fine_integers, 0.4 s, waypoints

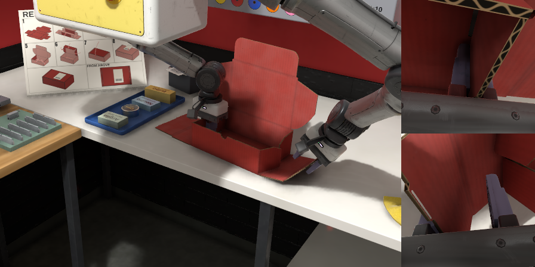R 372 -283 50, 8 53 -85, 13 84 53, 40. L 419 41 20, 0 0 -100, 14 99 0, 3. Camera -758 -671 701, 76 48 -45, 54 -84 3
37219,-28318,4992,2214,29725,8542,4039,41854,4140,2014,-2255,-31333,38,254

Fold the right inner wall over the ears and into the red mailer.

37060,-28806,3218,2247,30089,7441,40,41730,4128,1135,-2151,-31331,35,0
